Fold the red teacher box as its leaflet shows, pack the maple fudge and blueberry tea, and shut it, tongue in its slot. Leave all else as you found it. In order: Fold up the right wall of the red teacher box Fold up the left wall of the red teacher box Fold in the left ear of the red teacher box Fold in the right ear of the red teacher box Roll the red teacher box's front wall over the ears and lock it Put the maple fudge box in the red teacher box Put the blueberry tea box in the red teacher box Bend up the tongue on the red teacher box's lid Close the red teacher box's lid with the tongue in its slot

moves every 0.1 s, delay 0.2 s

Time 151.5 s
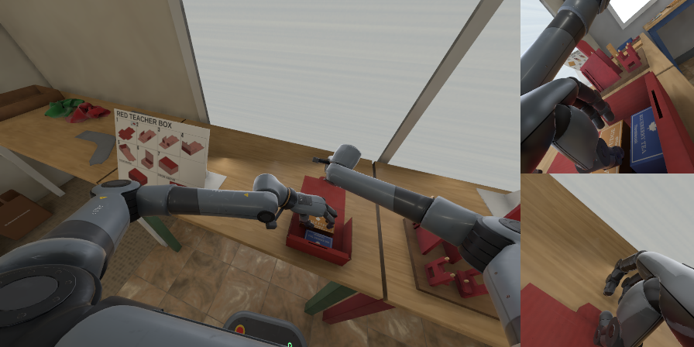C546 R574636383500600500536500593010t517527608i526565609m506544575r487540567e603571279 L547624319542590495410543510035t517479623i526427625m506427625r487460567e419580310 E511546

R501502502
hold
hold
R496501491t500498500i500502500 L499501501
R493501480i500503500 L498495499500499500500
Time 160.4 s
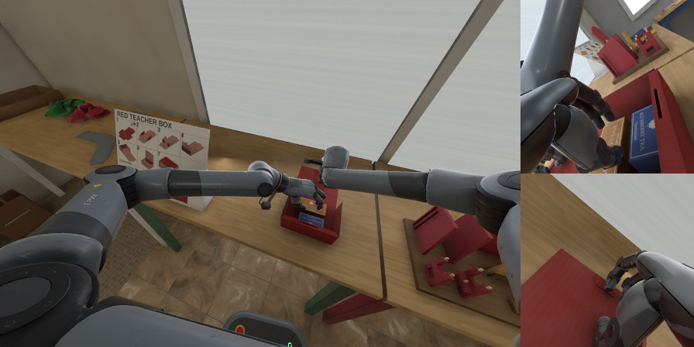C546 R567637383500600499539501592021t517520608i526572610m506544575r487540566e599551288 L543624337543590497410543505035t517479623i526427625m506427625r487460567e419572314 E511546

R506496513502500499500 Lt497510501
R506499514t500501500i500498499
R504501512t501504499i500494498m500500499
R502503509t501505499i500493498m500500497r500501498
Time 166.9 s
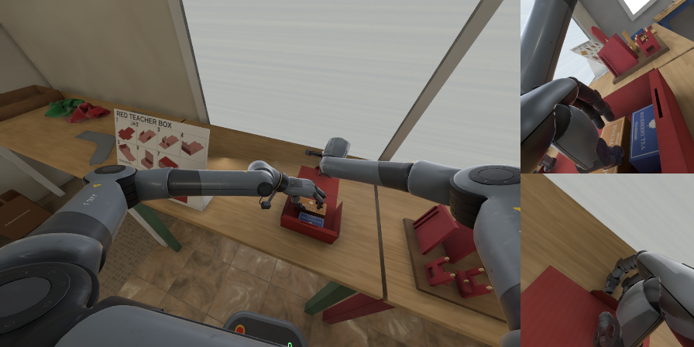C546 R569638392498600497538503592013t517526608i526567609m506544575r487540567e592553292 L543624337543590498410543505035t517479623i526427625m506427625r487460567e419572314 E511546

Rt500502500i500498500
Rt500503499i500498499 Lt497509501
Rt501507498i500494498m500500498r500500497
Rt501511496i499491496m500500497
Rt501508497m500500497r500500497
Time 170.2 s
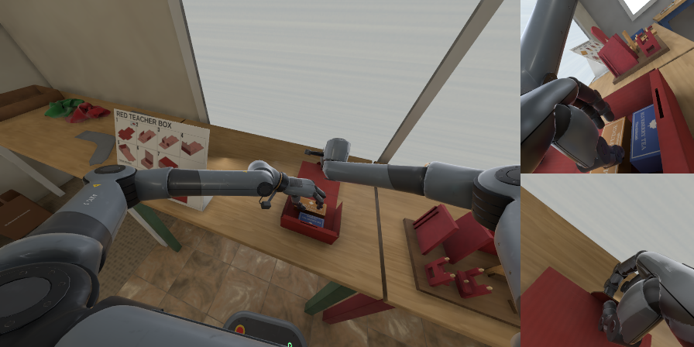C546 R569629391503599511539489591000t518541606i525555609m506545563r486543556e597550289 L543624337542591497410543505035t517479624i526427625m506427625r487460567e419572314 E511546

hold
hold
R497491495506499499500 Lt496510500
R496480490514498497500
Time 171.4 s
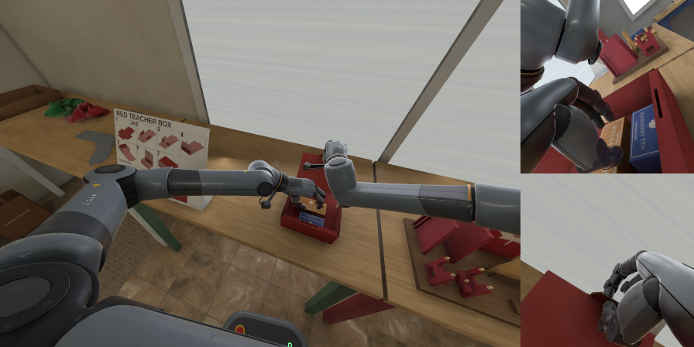C546 R564607379512583555533444576000t518540606i525555609m506545563r486543556e610548277 L544624337543590497410543505035t516479623i526427625m506427625r487460567e419572314 E511546

R489483474511498497500e507499491 L499507502t497509501
R490485477510498498500e506500493
R493492486
R497498496502499499500
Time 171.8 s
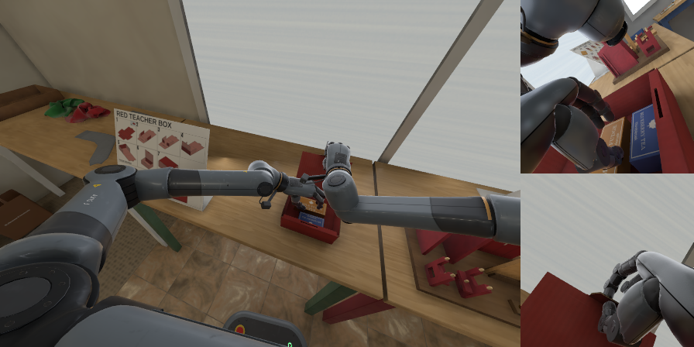C546 R559598368515571569528430566000t518540606i525554609m506545563r486543556e614547272 L544624337543590498410543505035t516479623i526427625m506427625r487460567e419572314 E511546

R500500501 Lt498510501
hold
Rt502510495i499487490 Lt498509501
R499498500t503513493i499484487
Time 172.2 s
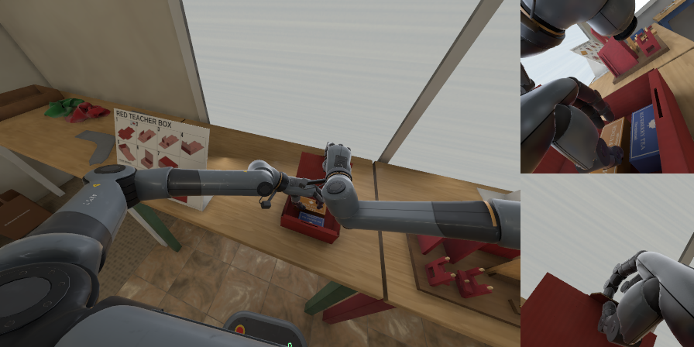C546 R558596366515568571527428563000t518540606i525554609m506545563r486543556e615547271 L543624337543590498410543505035t516479623i526427625m506427625r487460567e419572314 E511546

R499496498
R498494497t503515492i499482486 Lt498509501
R499494498t502511494i499486490
R500496500499499500500t501504498i500495497 Lt499510501
R501499502t500499500i500501500
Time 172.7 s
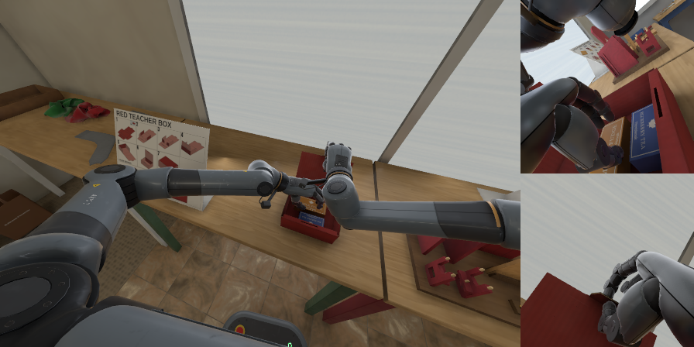C546 R557594365515568571527428564000t518540606i525554609m506545563r486543556e615547271 L543624337543590498410543505035t516478623i526427625m506427625r487460567e419572314 E511546

R502500504i500502500
R502500504499500500500t500501500i500501500
R502501503t500500499i500501500
R503501503498500501500t500498500i500502500
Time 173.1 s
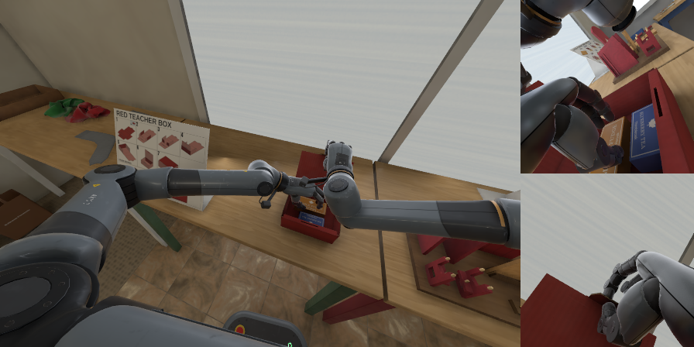C546 R557593365515569571527428564000t518538607i525555609m506545563r486543556e615546270 L543624337543590498410543505034t517478623i526427625m506427625r487460567e419572314 E511546

R508500506492500503500t500490501i501509499m500499503r500499503
R514499508486501504500t500496500i501504499m500499505r500499505
R516498509484502505500t500492501i501506500m500498507r500499505e502481494
R516498509483502505500t499496500i500502500m500499507r500499505 L500505501
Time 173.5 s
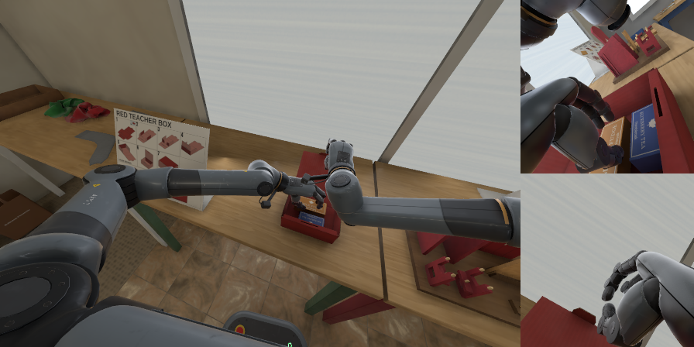C546 R559593366513573567529432568000t518536607i525558609m506545564r486543557e616545269 L543624337543590498410543505034t517478623i526427625m506427625r487460567e419572314 E511546

R516499510483501505500t500491502i501507500m500500506r500499505 L499500499
R516500510483501505500t500497500i500502500r500499504 L498494496
R514501510483501504500t500493500i501506500m500501502r500499503 L497493489500502500500
R513501510483501504500t500497499i500502500m500500501 L497496481500504500500t501500500
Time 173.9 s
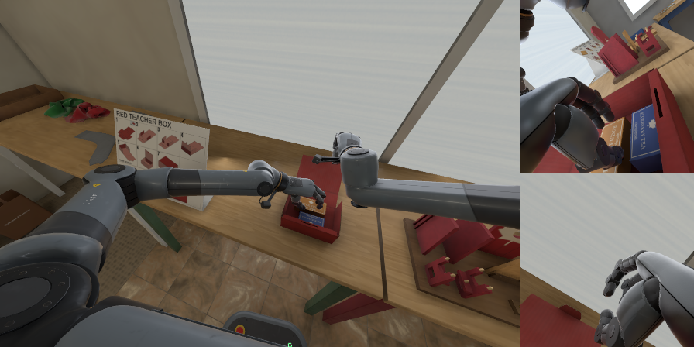C546 R566593369509588547535453581009t517528608i526564609m506543572r487541563e617537266 L543624336542591498410542505037t516480624i526427625m506427625r487460567e418572314 E511546

R512502510483501505500t500492501i501508500m500500501r500500501e493485507 L496500479500504500500t501494500
R512503511483500505500t500492500i501509500 L497503481500504500500t501492499
R513503512483500504500 L498508489
R512503512484501504500 L499512496
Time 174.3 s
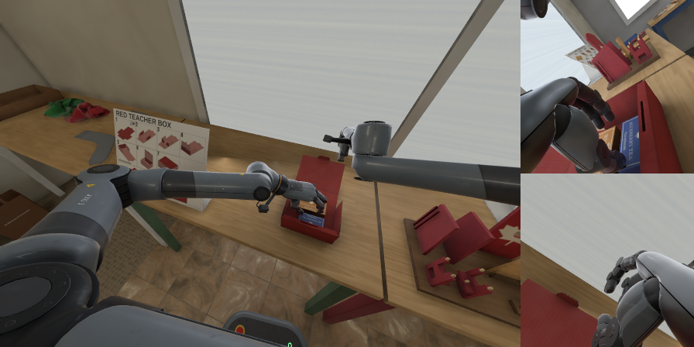C546 R571594372503597523538478590018t517522608i526570609m506544574r487540566e615532268 L542622330542591496410542509042t516486624i526427625m506427625r487460567e416571313 E511546

R507502508490500503500t500498500 L500509500
R502501503496500501500
Lt500503501
Lt500505502
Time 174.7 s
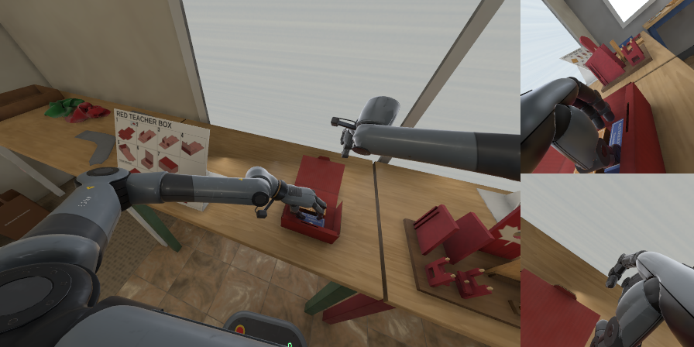C546 R576596376497600502538499592028t517516608i527578609m506544575r487540567e611529273 L541625327542591495410542511032t517476622i526427625m506427625r487460567e416572312 E511546

Lt500506502
Lt500507502
R501500500 Lt500508502
R501500499 Lt500509502
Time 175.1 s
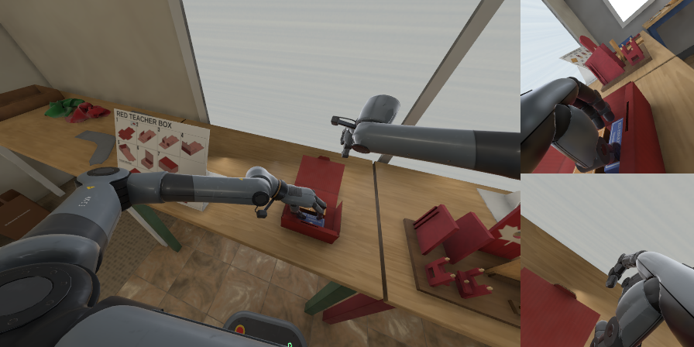C546 R576596376497600501539500592029t517515608i527578609m506544575r487540567e611529273 L541625327542591495410542511031t517474623i526427625m506427625r487460567e416572312 E511546

Lt500510501
Lt500511501
Lt500511501
Lt500512501
R501505503497500498500 Lt500512501
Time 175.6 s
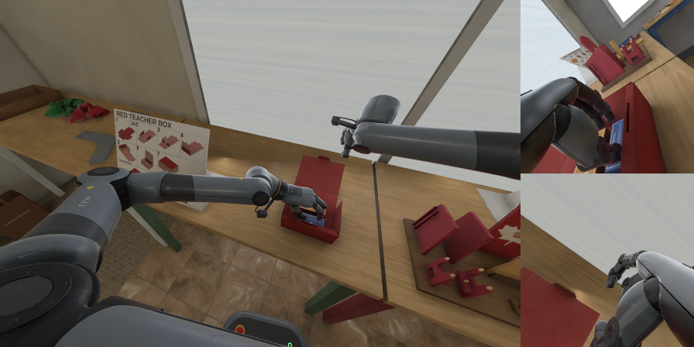C546 R576595376497600501539500592029t517515608i527578609m506544575r487540567e611529273 L541624327542591495410542511032t517476623i526427625m506427625r487460567e416572312 E511546

R503515506492499495500 Lt500513501
R503522509488498492500
R503524510486498491500 Lt500513501
R502523510486497491500
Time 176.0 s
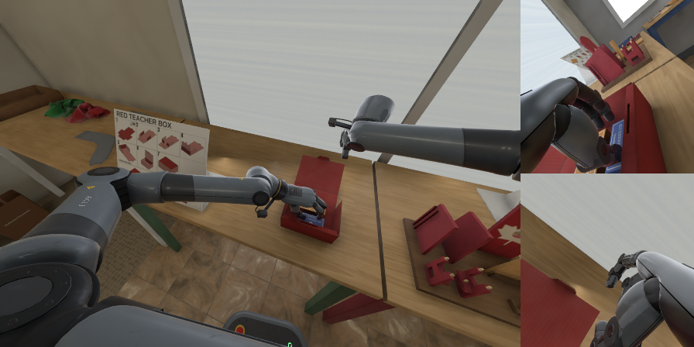C546 R577599377502600494538505592029t517515608i527578609m506544575r487540567e608530276 L541624327542591496410542511033t517477623i526427625m506427625r487460567e416572313 E511546

R502523510487497491500e472508525 Lt500514501
R503523509488498491500
R502523509488498491500
R501524505488498492500 Lt500515501
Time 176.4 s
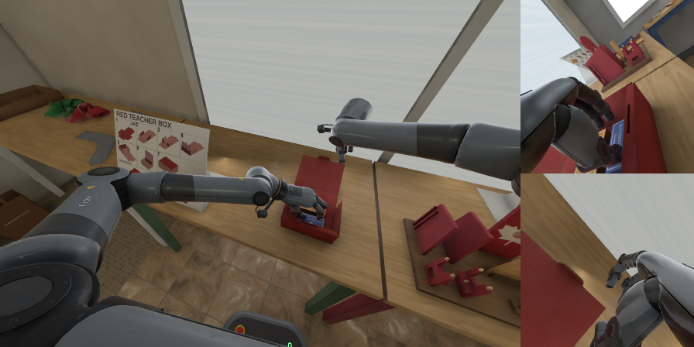C546 R578609380516595474536519591029t517515608i527578609m506544575r487540567e598534287 L542624327542591495410542511033t517477623i526427625m506427625r487460567e416572312 E511546

R499525501490498494500
R497520495494498496500
R494512488 L499507499t499516501
R494503484
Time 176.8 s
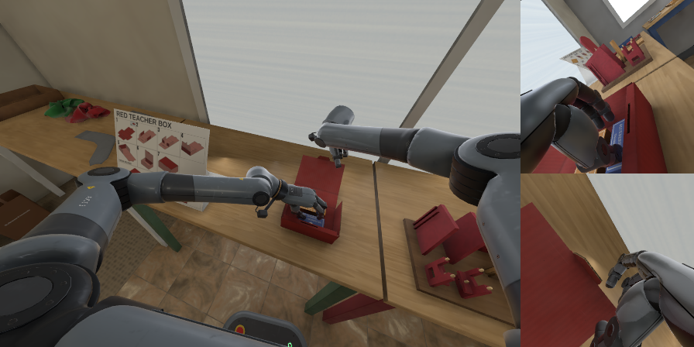C546 R579619381526588459536530588029t517515608i527578609m506544575r487540567e586541295 L542624327542591495410542511033t517477623i526427625m506427625r487460567e416572312 E511546

R495498485500500500500 Lt499517501
R495493488e508489495
R494488489e507486495
R495483488e508485494
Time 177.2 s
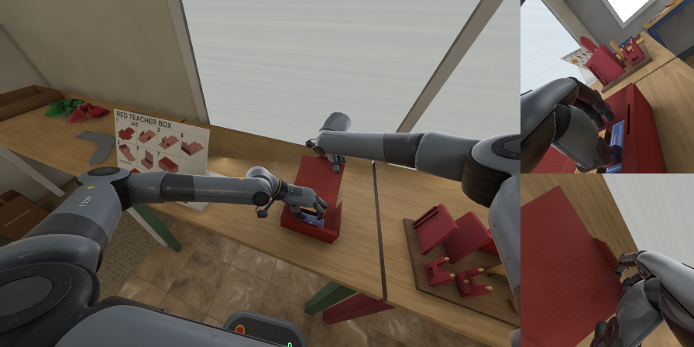C546 R576620375527587459535531588029t517515608i527578609m506544575r487540567e589540294 L542624327542591496410542511034t517478624i526427625m506427625r487460567e416572313 E511546

R495481487
R494480486i500497500 Lt499517500
R493479484i500496499
R491479481500500500500
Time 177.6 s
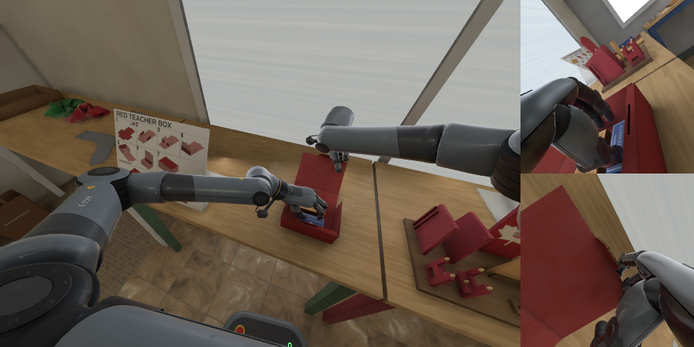C546 R574612370527587459535530588030t517515608i527580610m506544575r487540567e593534291 L542624327542591495410542511034t517478624i526427625m506427625r487460567e416572312 E511546

R490478478i500494498
R489479475501500500500
R489482472503500500500i499493498e513483483
R488485470505501501500m500501502e514484481
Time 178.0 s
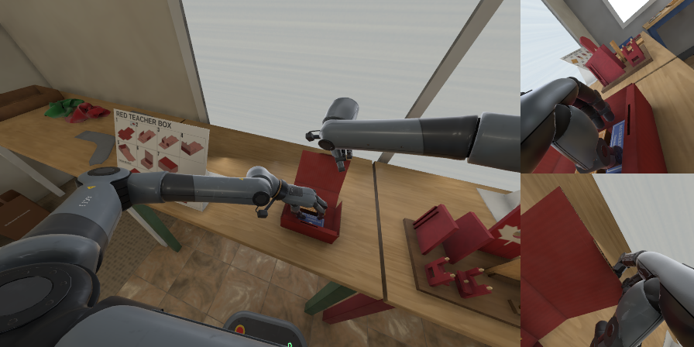C546 R570602361527588460536529589030t517515608i527580609m506543574r487540567e598527286 L542624327542591495410542511035t517479623i526427625m506427625r487460567e416572312 E511546

R487487469505501502500i500496499e515487480
R487490469505501502500
R488492470506501502500
R490495476505501502500m500500499
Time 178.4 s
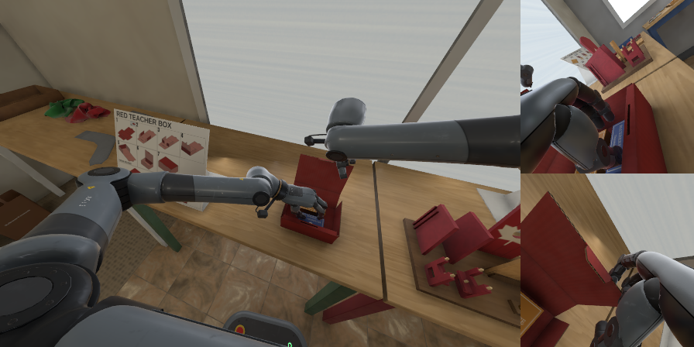C546 R565596348526591467536522591028t517515608i527575608m506544576r487540567e604521278 L542624327542591495410543511035t517479623i526427625m506427625r487460567e416572312 E511546

R495498489i500501500
Lt500516501
Ri500502501
hold
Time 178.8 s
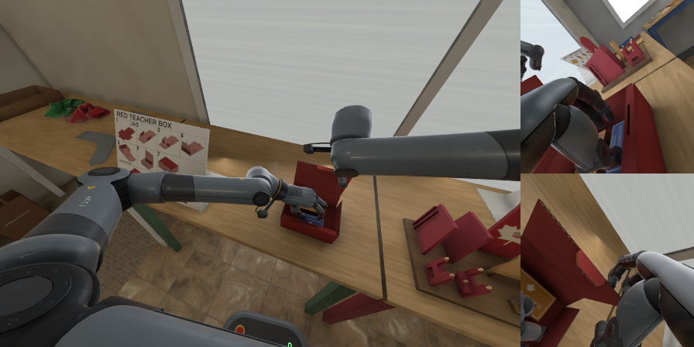C546 R562594340523593473537517591028t517515608i527575608m506544575r487540567e608519272 L542624327542591496410542511035t516479623i526427625m506427625r487460567e416572313 E511546

R500500500i500501501
R500500499i500501500 Lt500516501
R496501492500500499500i500501500 Lt500515501
R492502484499500498500 L498506500
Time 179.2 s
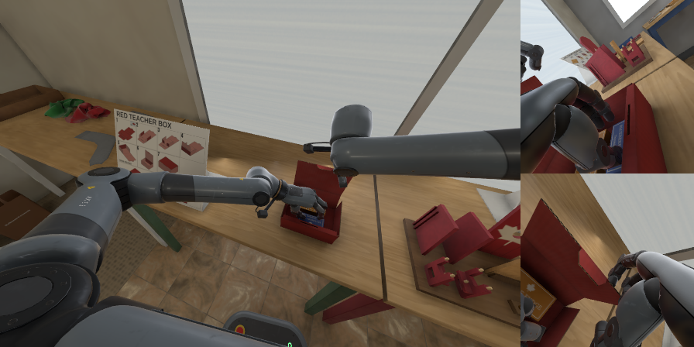C546 R562594340524593473537518591029t517515608i527577609m506544575r487540567e608519272 L542624327542591495410542511035t517479623i526427625m506427625r487460567e416572312 E511546

R492502482 L496497497500499501500
R493502485 L493485494500498503500
R495502489 L485475491500499506500
R497502493500501499500e497496501 L477471490501500509500t500494500
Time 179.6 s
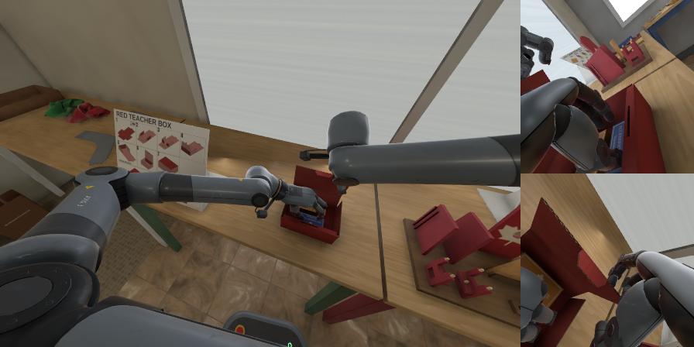C546 R559595333525593472537518591029t517515608i527578609m506544575r487540567e609519271 L541623326541591496409541510044t517488624i526427625m506427625r487460567e415571312 E511546

R498502495500502499500 L466479493501500510500t500488500
R497501495500502499500 L459488500501500510500t500499499i500502500m500502500e473469489
R497502495499502500500 L457495511501501511500t500498499
R497502496499502500500 L461499522501502513500t500495499
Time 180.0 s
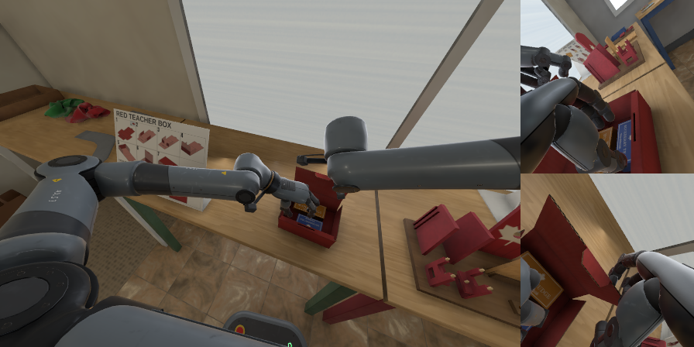C546 R558595330526592472539517591029t517515608i527578609m506544575r487540567e608518271 L529613323529596497405529510041t517485624i526427625m506427625r487460567e407562310 E511546

R498502496500502500500 L470501532501501514500t500494500
R497503495500503499500i500499500 L480502538501501513500t500494500
R494508488499507499500 L491502543501501511500t500495500
R491513482499512499500 L498503544501500509500t500497500i500502500m500502500
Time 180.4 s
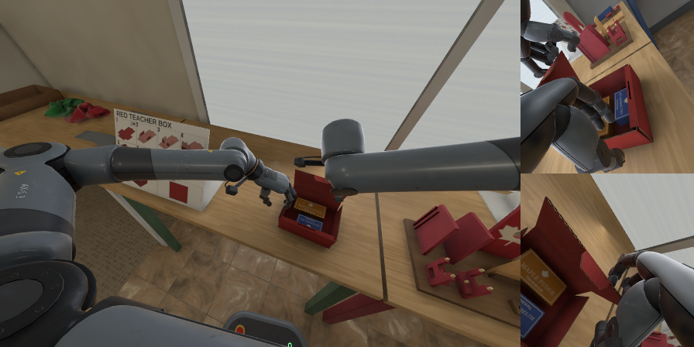C546 R557596328525592471542517589029t517515608i527578609m506544575r487540567e608518271 L513613334511599499401511511036t517482623i526429625m506429625r487460567e402553308 E511546

R490516481499515499500 L501502528500500506500t501491499i500505499m500504499r500500498
R490518483499515499500 L501501510t500499500i500501500m500501500r500500499
R491519484499509500500m500500501 Li500498500m500498500r500500501
R494519487500503500500 Lt499502501r500500501
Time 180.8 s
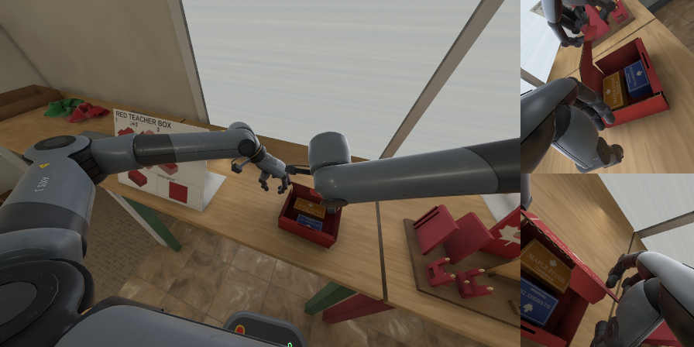C546 R553602321521591465557517580029t517515608i527577609m506544574r487540567e605519275 L512614347500600499401500512027t517476623i525432624m506432624r487460566e409553313 E511546

R496518490i500501500 Lt500501500
R497517492 L500500500
R498515494501500500500
R498512496501500499500e496503505
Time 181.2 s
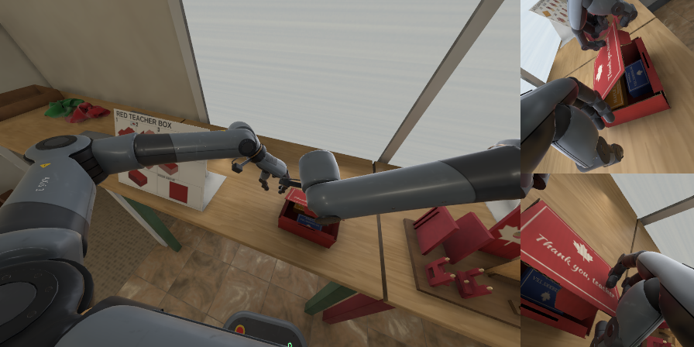C546 R550609316519591464562517577029t517515608i527577609m506544575r487540567e603523279 L512614348500600500401500512031t517477624i526429624m506429624r487460567e410553313 E511546

R498507497
hold
hold
Ri500500501
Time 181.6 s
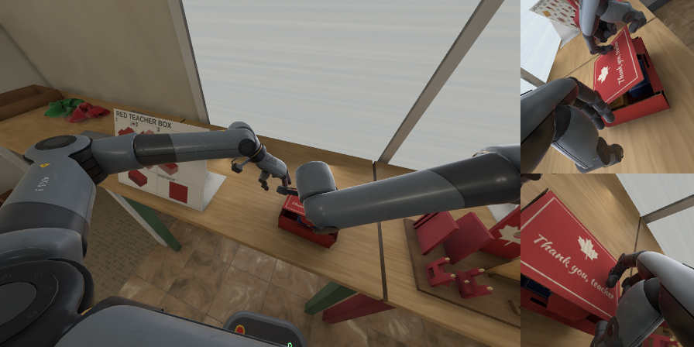C546 R550613314520592465562516577029t517515608i527578609m506544575r487540567e602524281 L512614348500600500401500512031t517477623i526429624m506429624r487460567e409553313 E511546

hold
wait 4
R500502500
R501503501
R501504502
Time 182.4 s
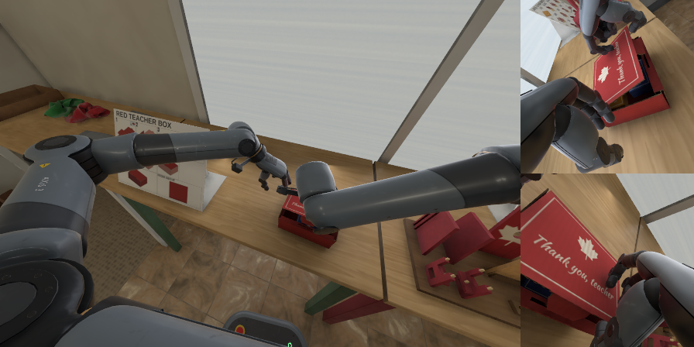C546 R550613314520592465562516577029t517515608i527578609m506544575r487540567e601524281 L512614348500600500401500512031t517477623i526429624m506429624r487460567e409553313 E511546

R501504502
R501505502i500500499
R501504502
hold
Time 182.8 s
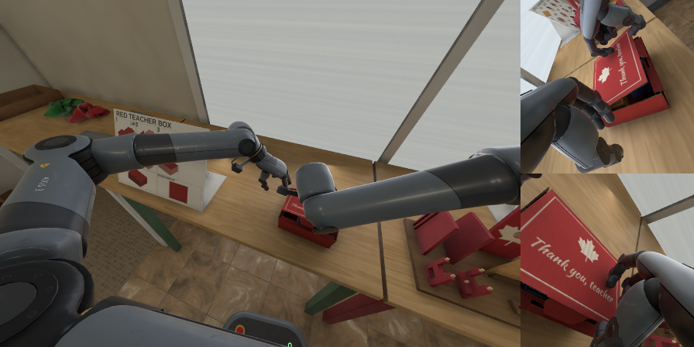C546 R550615315520592465562516577029t517515608i527577609m506544575r487540567e601525282 L512614348500600500401500512031t517477623i526429624m506429624r487460567e409553313 E511546

R500501500
R500501500i500501501
hold
R499500500
R494499495501501498500
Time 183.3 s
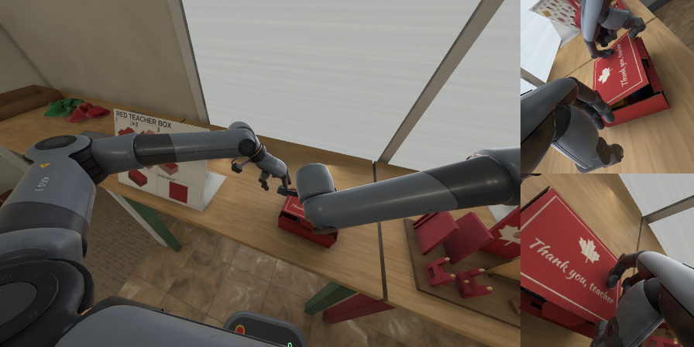C546 R550616315520592465562516577029t517515608i527577608m506544575r487540567e601526282 L512614348500600500401500512031t517477623i526429624m506429624r487460567e409553313 E511546

R489499491503501495500
R484500492507502491500
R481502497511502489500e461498525
R481504501513501488500e450488525
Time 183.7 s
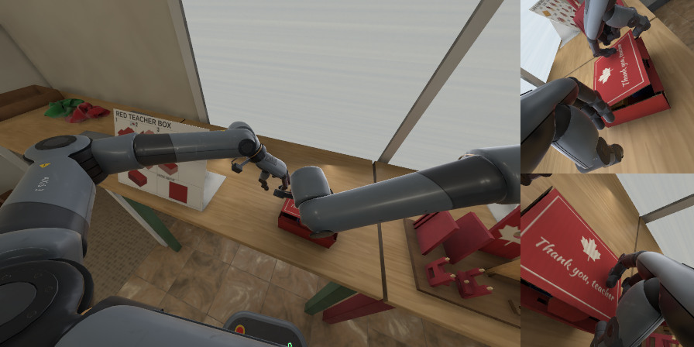C546 R548616314523592467563512577029t517515608i527578609m506544575r487540567e598526284 L511614348500600500401500512031t517477623i526429624m506429624r487460567e409553313 E511546

R484505504514500488500t500503500i500498500e445484521
R490505505511500490500t500502500m500500499e452487514
R495503506509500492500t500507499i499494498m500500497r500500498e463490508
R499502506507500494500t501512497i499488496r500500497e476496505
